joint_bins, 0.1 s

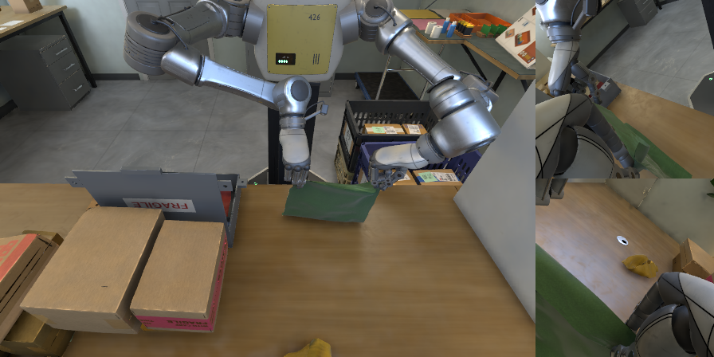R joints 89 41 -102 127 40 -76 114, 565 -11 159, 0 0 -100, 100 7 0, 0, tips 17 43 133, 18 59 134, 7 49 68, -11 46 60. L joints 51 48 -32 99 103 -94 -56, 600 192 188, 0 0 -100, 36 93 0, 0, tips 17 -42 133, 18 -58 134, 7 -49 68, -11 -46 60. Torso joints 693. Base. Camera 1099 -71 682, -72 -3 -69, -3 100 -1

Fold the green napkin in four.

127 127 126 124 126 130 128 0 128 128 128 128 128 128 128 128 128 128 128 128 130 125 126 122 127 127 124 0 128 128 128 128 128 128 128 128 128 128 128 128 128 128 128 128
